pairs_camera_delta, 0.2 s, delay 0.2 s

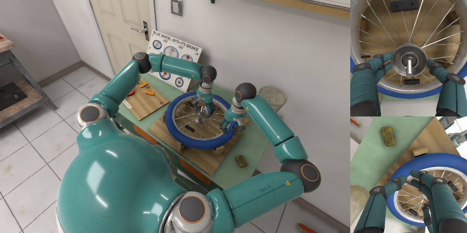R 251 62 791, 0 63 78, -99 11 -9, 6, tips 0 -12 145, 12 11 147, -12 11 147. L 143 -32 903, 1 63 78, -69 -55 46, 69, tips 0 45 145, 12 -41 147, -12 -40 147. Base. Camera 820, 0 -63 -78

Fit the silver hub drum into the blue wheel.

R: position x=+0 y=+0 z=+0 grip=+1 thumb thumb_x=+0 thumb_y=+0 thumb_z=+0 index index_x=+0 index_y=+0 index_z=+0 middle middle_x=+0 middle_y=+0 middle_z=+0 | L: position x=+0 y=+1 z=+1 rotation rx=+0.0 ry=+0.0 rz=+0.0 grip=-15 thumb thumb_x=+0 thumb_y=-13 thumb_z=-1 index index_x=+0 index_y=+11 index_z=-1 middle middle_x=+0 middle_y=+11 middle_z=-1 | base forward=+0 left=+0 turn_left=+0.0
